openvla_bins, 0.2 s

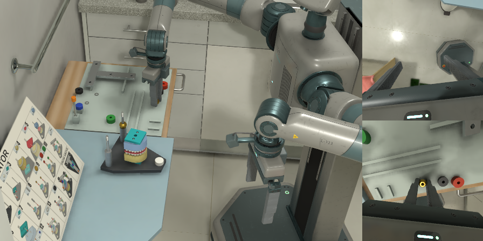R -92 -73 2104, -3 76 65, 42 -58 69, 22. L 193 191 1422, -3 76 65, -19 -65 74, 128. Base. Camera 1319, 3 -76 -65

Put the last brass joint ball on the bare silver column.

128 125 125 128 128 128 0 128 128 128 128 128 128 255 128 128 128
